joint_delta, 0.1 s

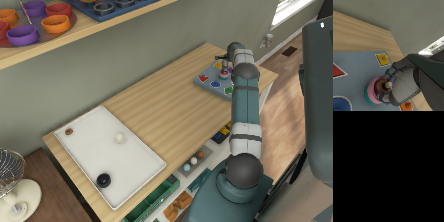R joints 60 61 50 32 0, 458 -664 91, 0 0 -100, 49 -87 0, 28, tips 15 24 124, 24 66 125, 6 67 125. Torso joints 619. Base. Camera 16 422 898, 45 -53 -72, -78 -63 -2

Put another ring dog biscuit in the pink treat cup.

R500501499500500498 B500500500
